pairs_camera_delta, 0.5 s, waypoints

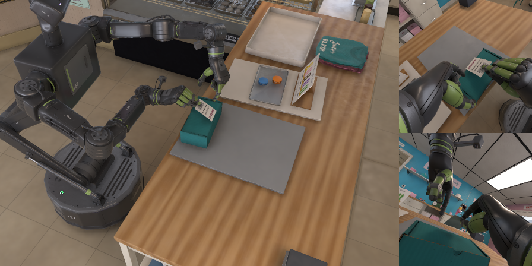R -6 -107 1409, 86 50 9, 34 -44 -83, 0, tips 16 40 123, 17 51 125, 6 45 62, -10 43 56, -22 42 51. L 31 -162 1451, -43 64 64, -64 -72 28, 47, tips 15 -4 124, 15 -89 126, 7 -44 74, -10 -40 66, -21 -39 60. Base. Camera 1114, 1 -67 -75

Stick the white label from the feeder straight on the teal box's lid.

R: position x=-2 y=+1 z=+5 rotation rx=+0.3 ry=-0.2 rz=+0.0 thumb thumb_x=+2 thumb_y=+6 thumb_z=-2 index index_x=+1 index_y=-9 index_z=-3 middle middle_x=+0 middle_y=+0 middle_z=+0 ring ring_x=+0 ring_y=+0 ring_z=+0 little little_x=+0 little_y=+0 little_z=+0 | L: position x=+0 y=-1 z=+0 rotation rx=-0.1 ry=+0.1 rz=+0.0 grip=+1 thumb thumb_x=+0 thumb_y=+0 thumb_z=+0 index index_x=+0 index_y=-1 index_z=+0 middle middle_x=+0 middle_y=+0 middle_z=+0 ring ring_x=+0 ring_y=+0 ring_z=+0 little little_x=+0 little_y=+0 little_z=+0 | base forward=+0 left=+0 turn_left=+0.0
